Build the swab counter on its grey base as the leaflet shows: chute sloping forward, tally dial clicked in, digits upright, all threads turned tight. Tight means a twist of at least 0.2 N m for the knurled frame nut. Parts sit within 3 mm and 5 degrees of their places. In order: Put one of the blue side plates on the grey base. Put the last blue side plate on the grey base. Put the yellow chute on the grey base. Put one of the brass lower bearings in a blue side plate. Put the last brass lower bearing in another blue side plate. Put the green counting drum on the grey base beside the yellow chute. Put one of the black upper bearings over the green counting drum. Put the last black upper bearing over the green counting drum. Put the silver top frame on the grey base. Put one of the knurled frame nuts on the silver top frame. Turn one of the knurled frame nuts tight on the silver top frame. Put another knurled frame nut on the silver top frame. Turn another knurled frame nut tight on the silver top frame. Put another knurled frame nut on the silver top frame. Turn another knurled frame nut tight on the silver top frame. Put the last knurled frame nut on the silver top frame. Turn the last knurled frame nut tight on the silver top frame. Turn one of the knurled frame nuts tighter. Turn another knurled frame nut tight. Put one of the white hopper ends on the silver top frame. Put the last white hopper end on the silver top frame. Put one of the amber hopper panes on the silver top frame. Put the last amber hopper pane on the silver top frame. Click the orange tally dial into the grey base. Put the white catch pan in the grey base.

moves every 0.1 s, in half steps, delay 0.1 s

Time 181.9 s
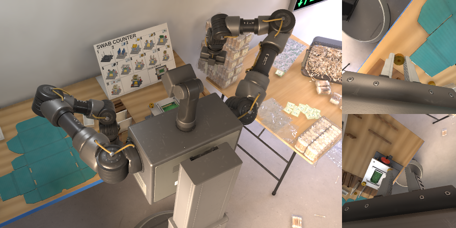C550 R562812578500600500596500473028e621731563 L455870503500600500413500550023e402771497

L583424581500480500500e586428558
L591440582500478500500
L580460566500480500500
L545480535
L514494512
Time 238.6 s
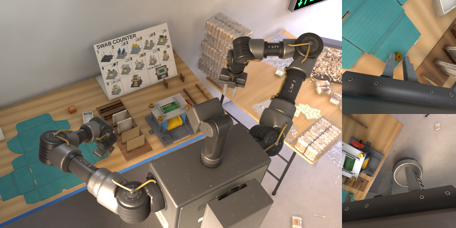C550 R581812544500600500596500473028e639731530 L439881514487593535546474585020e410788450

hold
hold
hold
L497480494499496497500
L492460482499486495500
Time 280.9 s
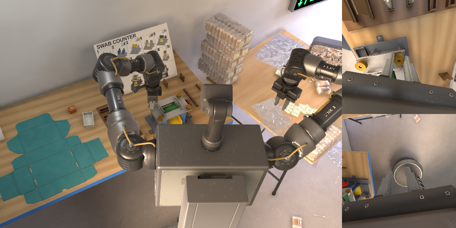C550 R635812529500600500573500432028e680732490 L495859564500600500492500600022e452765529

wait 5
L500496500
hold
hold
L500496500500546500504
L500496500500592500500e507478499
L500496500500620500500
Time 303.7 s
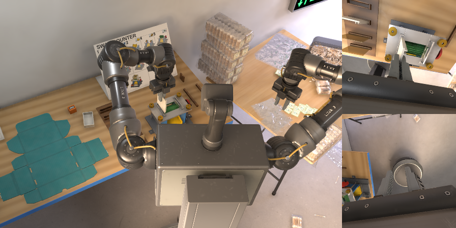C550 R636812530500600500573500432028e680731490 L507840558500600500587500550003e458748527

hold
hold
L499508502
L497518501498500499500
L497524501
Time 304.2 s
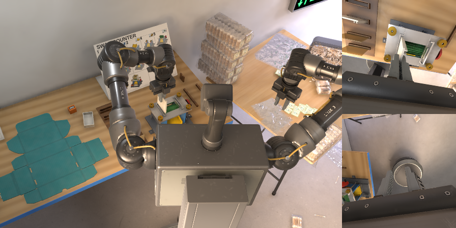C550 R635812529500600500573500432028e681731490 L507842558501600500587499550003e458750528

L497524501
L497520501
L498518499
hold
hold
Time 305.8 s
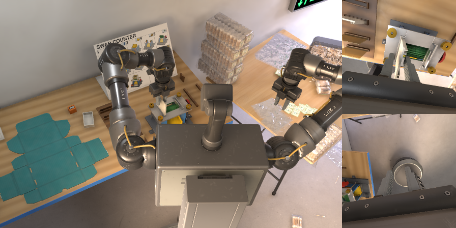C550 R635812530500600500573500432028e680731490 L507843558500600500587500550024e458751528

L490442497500492500500
L469448489500468500500
L444460484500442500500e448464470
L421484478498418499500e434474467
L411510475498404499500e423502470
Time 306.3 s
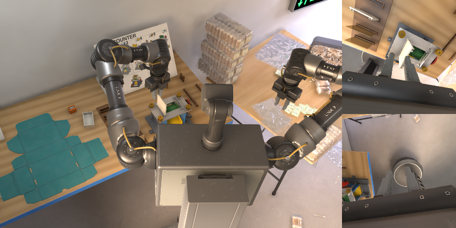C550 R635812529500600500573500432028e680732490 L497832556501600500564500577024e449743522

L408544475498396499500e417534476
L408570475499396502500e421556481
L410586476499396502500
L413588476499402502500
L419582477500414500500
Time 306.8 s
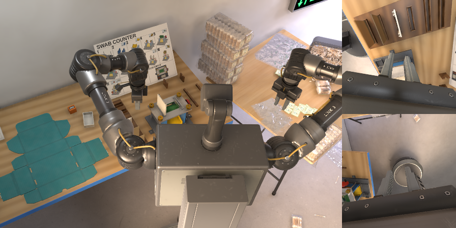C550 R635812530500600500573500432028e681732490 L475848550500600500482500598024e429756517

L431572479500434500500
L449556485500458500500
L466540490500480500500
L484520496
L495508497
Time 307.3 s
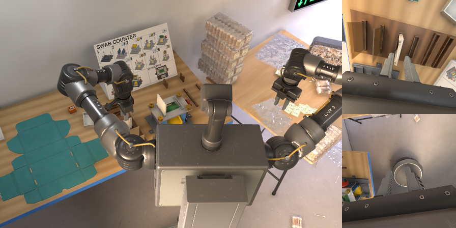C550 R635812529500600500573500432028e681732490 L463861546501600500450501587024e420766512

hold
hold
hold
L500526500e508508507
L502550501
L501558498501500503500
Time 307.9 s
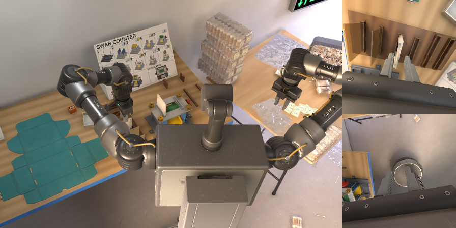C550 R635812529500600500573500432028e680732490 L463866546501600500451501587024e421768513

L500546500
L500528500
hold
hold
hold
L500500500500500500476
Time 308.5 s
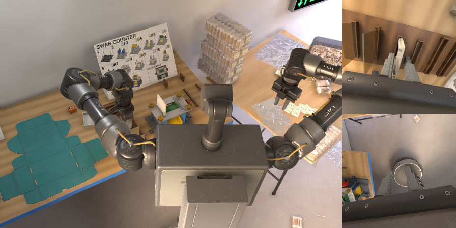C550 R635812529500600500573500432028e680732490 L463872546500600500451500587024e422772514

hold
hold
hold
hold
hold
L501490498
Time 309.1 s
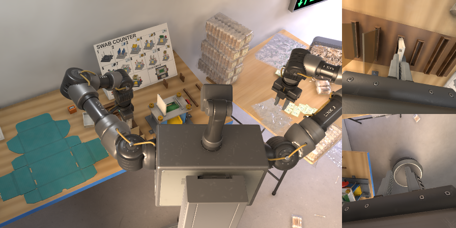C550 R635812529500600500573500432028e680732490 L463873546499600500451500587003e422772514

L501474498
L503452502500502500500
L511430504500506500500
L531410511498518499500
L554398519498536499500e537432516
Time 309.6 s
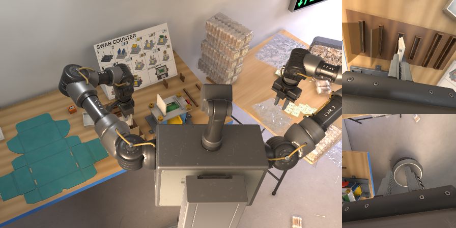C550 R635812529501600500573500432028e680732490 L466859547500600500455500589003e422764513

L570394526500550500500e556422523
L578394528500556500500
L578394528500558500500e573412516
L578392528500560500500e579406511
L580398529500564500500e586414507
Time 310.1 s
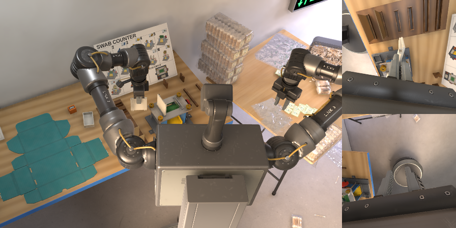C550 R635812530500600500573500432028e680731490 L484833554500600500501500600003e438743518

L590412533500570500500e591434510
L602436539500578500500e603454517
L615466545500588500500e620472524
L618508544500590500500e623502531
L612544541501586498500e615528533
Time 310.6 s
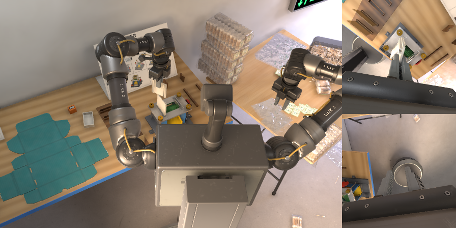C550 R635812529501600500573500432028e680731490 L510820563500600499564501577003e466733523

L593570535501566498500e594550533
L574582528501544498500e575560529
L550580521503522499500e556556523
L532566513503508499500
L517542507
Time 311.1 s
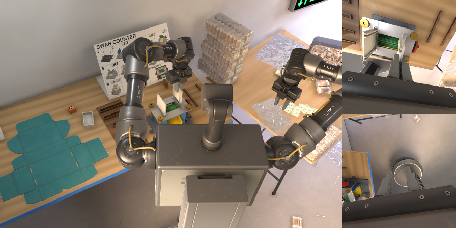C550 R635812530500600500573500432028e680732490 L527838570500600500587500550003e484745529

L506520501
hold
hold
hold
L500508500
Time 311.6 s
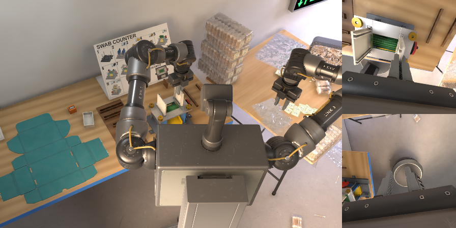C550 R635812529500600500573500432028e680732490 L528840570500600500587499550003e485747530

L500518500
L500522500
L500520500
L500518500
L500516500
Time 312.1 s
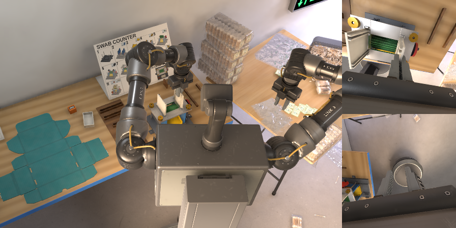C550 R635812529500600500573500432028e680732490 L528845570500600500587500550003e485750531

L500510500
hold
hold
L498500499500500500520
hold
hold
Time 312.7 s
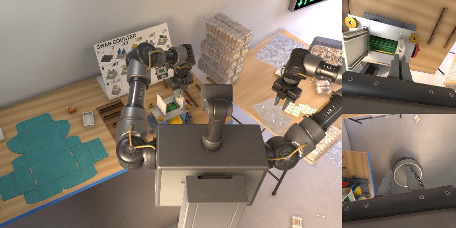C550 R635812529500600500573500432028e680732490 L528846570500600500587500550010e485751531

L500500500
L500496500
L500478500
L500456500
L496442495500498500500
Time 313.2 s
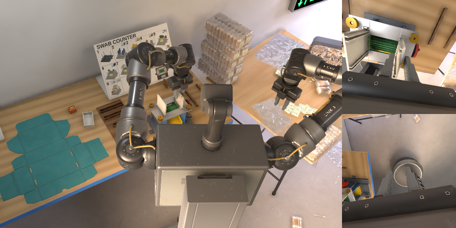C550 R635812530500600500573500432028e680732490 L528844570500600500587500550023e485749530

L487438490500492500500
L464450475500474500500
L438464460500452500500
L409482441498428499500e386484486
L392492432498410499500e368494478
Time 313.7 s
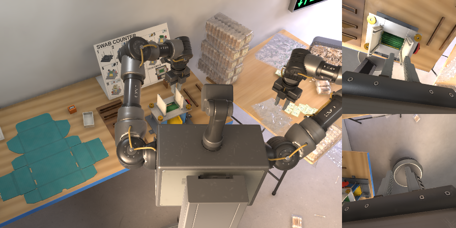C550 R636812529500600500573500432028e681732490 L520832564500600501573499568023e469741527

L386504426498402499500e364506471
L388514425498402499500
L394538435497406501500
L403566447497414501500
L409588450497420501500
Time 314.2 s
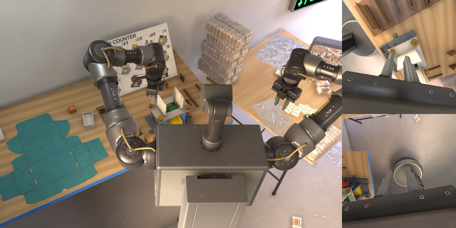C550 R635812529500600500573500432028e681732490 L493836547501600501501499600023e439748520

L415592447497428501500e423562474
L424586443497444501500
L435576445500458500500
L451562456500476500500
L467544472
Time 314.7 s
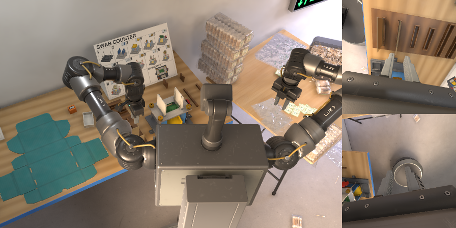C550 R635812529500600500573500432028e681732490 L474857534501600500452500588023e422762513

L485524487
hold
hold
hold
hold
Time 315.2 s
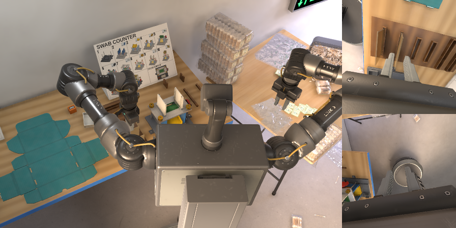C550 R635812529500600500573500432028e681732490 L471861532501600500451501587023e420764512

L503528499
L504554500502498501500
L503564499
L502548501
L498528499500500500500
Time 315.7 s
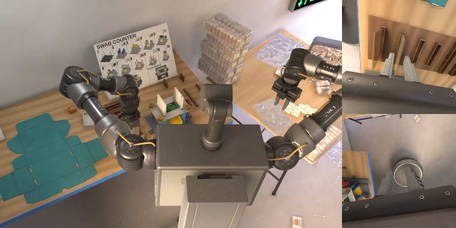C550 R635812530500600500573500432028e680732490 L471870532500600500450500587023e422772514

hold
hold
hold
L502500501
L502500501500500500477
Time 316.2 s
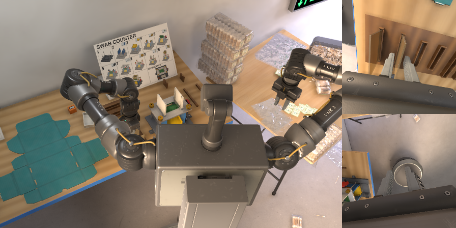C550 R635812529500600500573500432028e680732490 L471873532500600500450500587023e422773514

hold
hold
hold
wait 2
L500492500
L500476500e503480499
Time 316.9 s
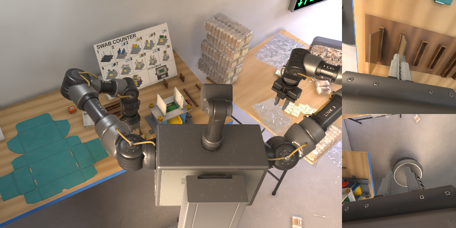C550 R635812529500600500573500432028e680732490 L471873532500600500450500587002e422773514

L503454502e499460497
L508436507
L520418521
L535406536
L546398549
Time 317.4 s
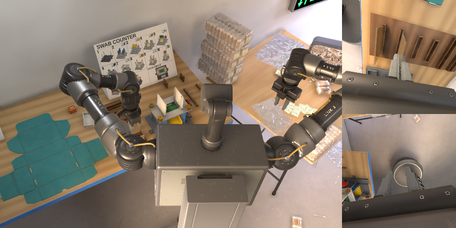C550 R635812529501600500573500432028e680731490 L474858535500600500450500587002e424761514

L551398552e553426516
L556396550e567406513
L557394546e565410507
L559398545e566424505
L560410548e571432504
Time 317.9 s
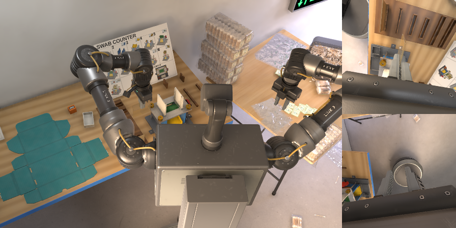C550 R635812529500600500573500432028e680732490 L487832547500600500450500587002e439741517

L564432557e586440510
L575458570e600466522
L584480575e607492531
L580494573e602510531
L567502561501502498500e587514524
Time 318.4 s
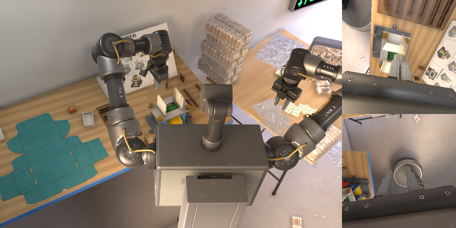C550 R635812529501600500573500432028e680731490 L505820563500600499450500587002e464734523

L547512543
L526514524
L510508510
L501502503
hold
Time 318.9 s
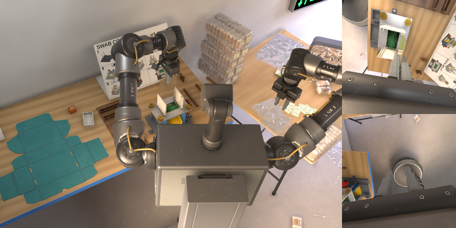C550 R635812529500600500573500432028e680731490 L514822571501600500451501587002e473736525

hold
L497506498505498491500
L495512497509498484500
L492514498508498486500
L494514499
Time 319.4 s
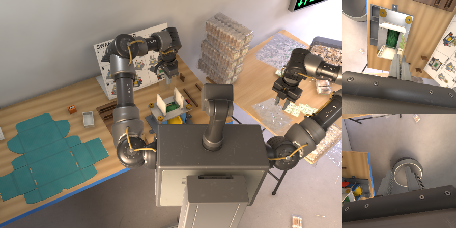C550 R635812529500600500573500432028e681732490 L513824570508600504450500587002e464738525

L498510499499500502500
L501506498497502505500
L503504499495500509500
L502506501495500509500
L503510502495500509500
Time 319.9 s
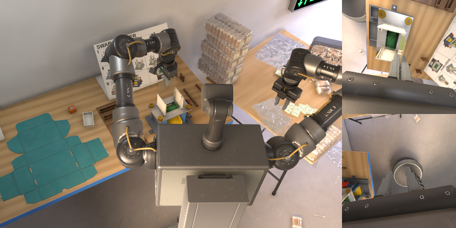C550 R636812529500600500573500432028e681731490 L513826570504600502450500587002e468739526

L505512503496500507500
hold
hold
hold
L498500499
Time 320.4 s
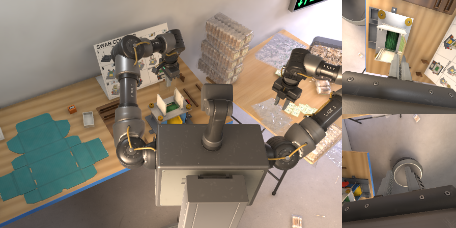C550 R635812530500600500573500432028e680731490 L514827571501600500450500587002e472740527

hold
hold
L500520500
L500542500
L500560500
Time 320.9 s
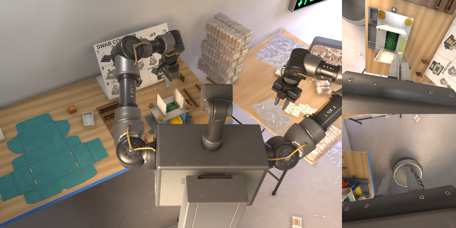C550 R635812529500600500573500432028e680732490 L514831571501600500450501587002e472743528

L500562500
L500560500
L500552500e504528509
L500540500
L501526498
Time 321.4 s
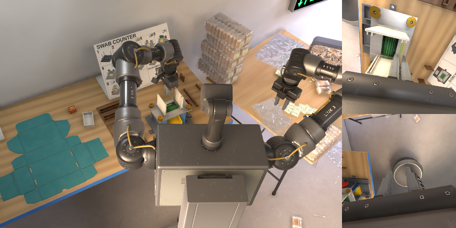C550 R635812529500600500573500432028e680731490 L514845571501600500450501587002e472751531

hold
hold
hold
L500500500500500500521
hold
hold
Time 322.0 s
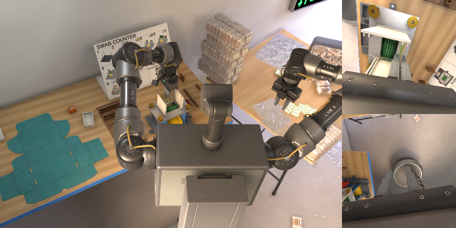C550 R635812529500600500573500432028e681731490 L514846571501600500450500587003e472752531

hold
hold
hold
L498488499
L498468499
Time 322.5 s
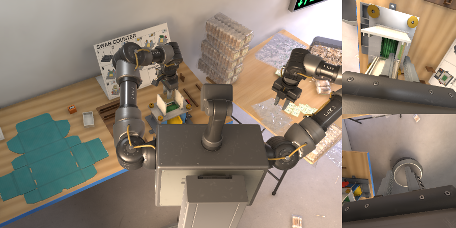C550 R635812529500600500573500432028e680731490 L514846571501600500450501587023e472752531

L498450496
L493442489
L479452468
L457470441
L437498416e409478474
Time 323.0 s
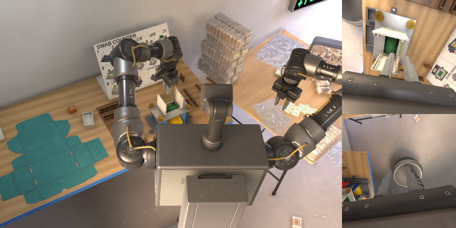C550 R636812529500600500573500432028e681732490 L511835567500600500450500587023e465744527

L426524403e400496473
L425544397
L427558401
L430566405
L432570406
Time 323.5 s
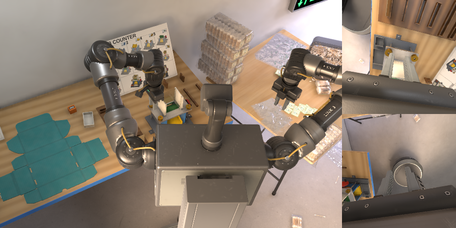C550 R635812529500600500573500432028e681731490 L494844543501600500450500587023e441748521

L436568406e437542478
L441560414
L453550429
L465540448
L481528469
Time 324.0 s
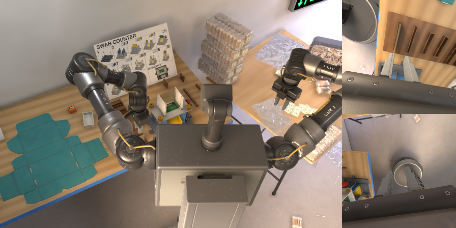C550 R635812529500600500573500432028e681732490 L480859523501600500450500587023e427758516

L492512486
hold
hold
L500500500
L500504500
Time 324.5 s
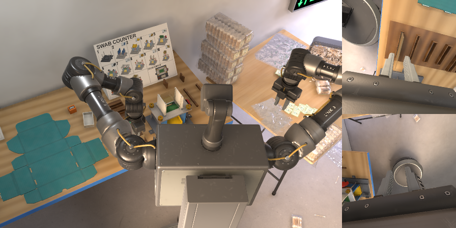C550 R635812529500600500573500432028e680732490 L478861520501600500450500587023e426759515

L500528500
L503552499e505548512
L501560498501500503500e500566512
L500548500
L500528500
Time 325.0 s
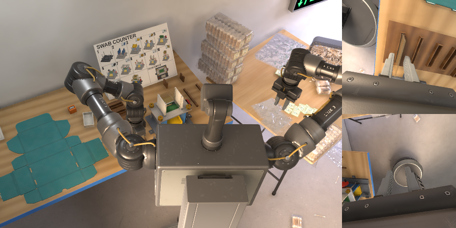C550 R635812530500600500573500432028e681731490 L478871520499600500450500587023e427770517

hold
hold
hold
hold
L500500500500500500477
hold
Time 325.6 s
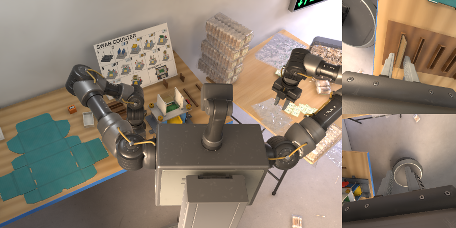C550 R635812529500600500573500432028e681731490 L478873520499600500450500587023e427771518

hold
hold
hold
hold
L500490500
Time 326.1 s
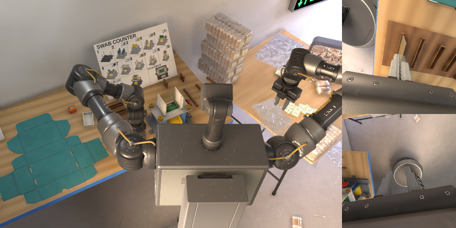C550 R635812529500600500573500432028e681731490 L478873520499600500450500587002e427771518

L500474500
L506448506
L513424514
L527404529
L544392544498500499500
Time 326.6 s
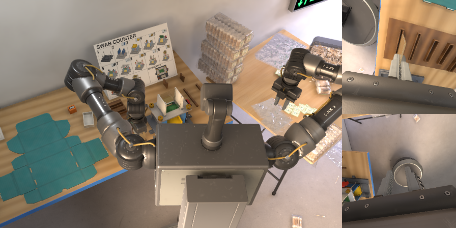C550 R635812529501600500573500432028e681731490 L481859523500600500450499587002e428760517

L557386553e546408503
L560384557e555410501
L561386555e556416499
L562386553e558424499
L570404558e572438507
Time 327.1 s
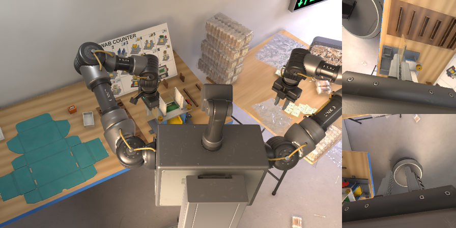C550 R635812529500600500573500432028e680731490 L495830536500600500450500587002e441739517

L587430570e593458518
L596460578e606480528
L596482578e608496529
L580498566e592506525
L556510550e570514519
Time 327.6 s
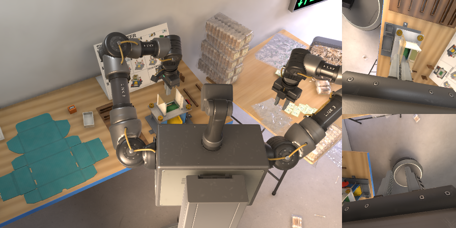C550 R636812530500600500573500432028e680731490 L517820554500600499450501587002e466734523

L531514531e540512511
hold
hold
hold
L500500500
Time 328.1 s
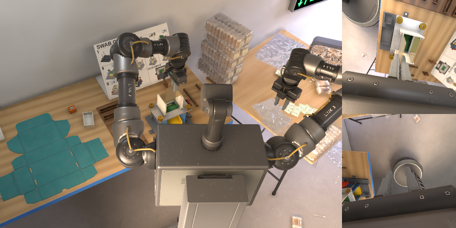C550 R635812529500600500573500432028e680731490 L521822558500600500450500587002e471735525

hold
L500502500501500498500
L498506499505500491500
L497512498509500484500
L497514498508500486500
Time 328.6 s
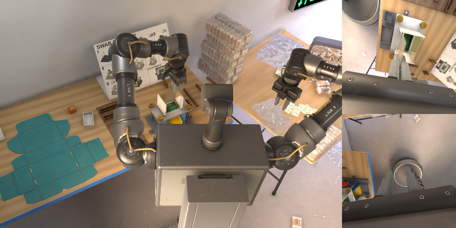C550 R636812529500600500573500432028e681732490 L521823558505600503450500587002e466737525

L497514498
L499510497499500502500
L501506498497500505500
L503504499495500509500
L502506501495500509500
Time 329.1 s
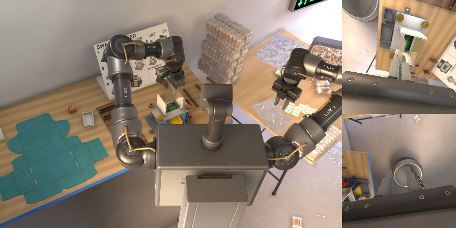C550 R636812529500600500573500432028e680731490 L521825557505600503450500587002e466739525

L503510502495500509500
L503512502496500507500
L503510502
L502504501
hold
